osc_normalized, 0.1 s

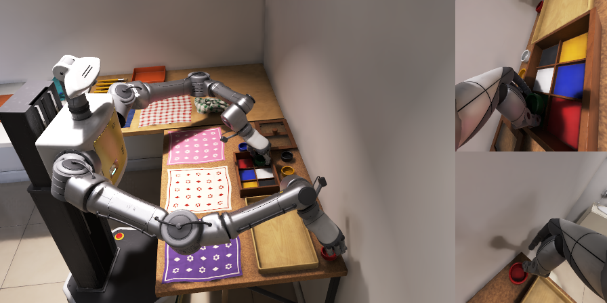R 877 -274 871, 29 18 -94, 53 -85 0, 17, tips 15 27 134, 17 73 135, 7 47 81, -11 43 71. L 655 191 810, 16 25 -96, -85 53 0, 30, tips 13 -17 134, 16 -77 135, 7 -49 68, -11 -46 61. Base. Camera 641 -988 1805, -8 78 -63, 100 8 -4

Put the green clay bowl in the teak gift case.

[0.000, 0.000, 0.000, 0.000, 0.000, 0.000, 0.67, 0.000, 0.000, 0.000, 0.000, 0.000, 0.000, 0.000, 0.000, 0.000, 0.000, 0.000, 0.000, 0.000, 0.000, 0.000, 0.000, 0.000, 0.000, 0.72, 0.000, 0.000, 0.000, 0.000, 0.000, 0.000, 0.000, 0.000, 0.000, 0.000, -0.009, -0.003, 0.000, 0.000, 0.000]
